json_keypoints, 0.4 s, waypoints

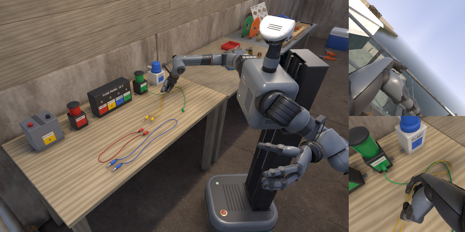R 544 -396 68, 55 45 -70, -6 -82 -57, 13, tips 17 26 107, 26 66 109, 6 44 75, -13 41 67. L 244 509 408, 97 -21 -10, -21 -98 -1, 96, tips 17 13 122, 29 -106 123, 6 -107 125, -18 -107 121. Base. Camera 512 928 898, -3 -79 -61, -100 4 0
{"right": {"points": [478.0, -449.5, 152.6, 545.2, -382.4, 77.5, 543.1, -409.1, 58.9], "thumb": [16.9, 26.0, 107.3], "index": [25.7, 66.4, 108.7], "middle": [5.6, 43.8, 74.7], "ring": [-13.1, 40.7, 66.8]}, "left": {"points": [126.9, 534.0, 420.3, 231.3, 452.1, 407.6, 255.9, 565.5, 408.9], "thumb": [16.9, 12.6, 122.0], "index": [29.1, -106.0, 123.5], "middle": [5.6, -106.9, 124.6], "ring": [-18.0, -107.0, 121.0]}, "base": [0.0, 0.0, 0.000]}

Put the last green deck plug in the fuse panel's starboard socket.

{"right": {"points": [451.4, -439.9, 161.8, 494.9, -356.6, 85.3, 507.4, -383.5, 70.3], "thumb": [16.8, 25.9, 107.2], "index": [25.5, 66.1, 108.6], "middle": [5.6, 43.9, 75.0], "ring": [-13.2, 40.7, 66.9]}, "left": {"points": [127.0, 534.0, 420.3, 231.5, 452.2, 407.5, 256.0, 565.5, 408.8]}, "base": [0.3, 0.0, 0.000]}
